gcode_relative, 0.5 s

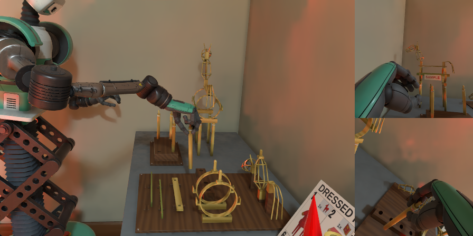R 624 -178 196, 28 1 -96, 96 7 28, 6, tips 15 36 124, 24 57 125, 6 56 125, -10 42 58, -21 39 53. L 314 271 196, 79 -50 -35, -57 -38 -73, 13, tips 15 -33 124, 21 -61 125, 4 -61 125, -12 -62 122, -28 -63 109. Base. Camera 479 -1209 524, 9 96 -26, 100 -9 4

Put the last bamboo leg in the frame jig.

T1 G91 G1 X-51.3 Y108.0 Z7.1 A0.0 B1.3 C1.8 S0.0
T2 G91 G1 X0.0 Y0.0 Z0.0 A0.0 B0.0 C0.0 S13.4
